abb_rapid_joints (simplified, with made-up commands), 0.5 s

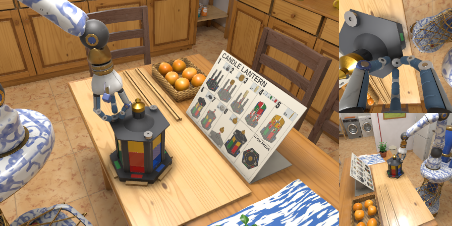R joints -23 5 -70 126 4 45 -158, 308 -251 214, 6 -10 -99, -32 94 -12, 27, tips 0 -22 147, 18 11 147, -18 11 147. Torso joints 499. Base. Camera -147 -806 763, 63 48 -61, 62 -78 3
MoveAbsJ [-23.3,4.7,-69.8,126.5,4.2,45.2,-158.0], v10, fine, tool0;
g_MoveTo 26.9;
Set_thumb [0.0,-21.6,146.7];
Set_index [18.5,10.7,146.6];
Set_middle [-18.4,10.9,146.6];
Set_torso [499.5];
Set_base [0.0,0.0,0.0];

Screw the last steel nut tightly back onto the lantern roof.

MoveAbsJ [-24.3,6.2,-71.7,127.4,6.9,43.9,-161.3], v20, fine, tool0;
g_MoveTo 26.1;
Set_thumb [0.0,-20.1,146.7];
Set_index [17.5,10.2,146.6];
Set_middle [-17.5,10.0,146.6];
